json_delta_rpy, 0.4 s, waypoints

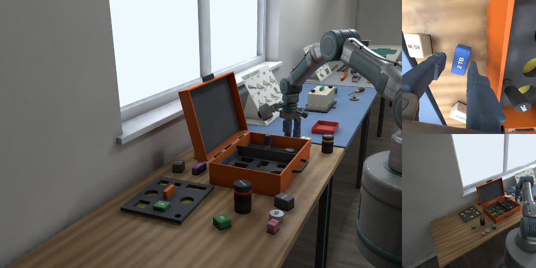R 613 -404 57, 1 0 -100, 25 97 0, 47. Base. Camera -122 1194 685, 58 -75 -32, -80 -60 -3

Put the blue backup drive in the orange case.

{"arm": {"position": {"x": 0.2, "y": -0.1, "z": -23.2}, "rotation": {"roll": -0.1, "pitch": -0.2, "yaw": 0.0}}}
